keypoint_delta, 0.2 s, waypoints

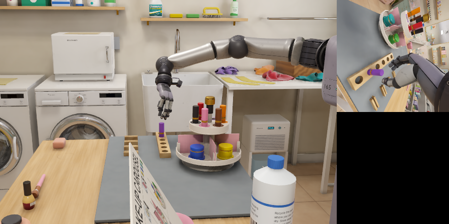R -21 373 1363, -29 95 -10, 33 0 -94, 32, tips 13 17 105, 20 62 105, 6 61 105, -8 34 55. Base. Camera 486, 0 26 97, 100 -1 0

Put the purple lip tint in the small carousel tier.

R500514500501500495498500503t500502500i500500500m500500500r500500500 B500500500
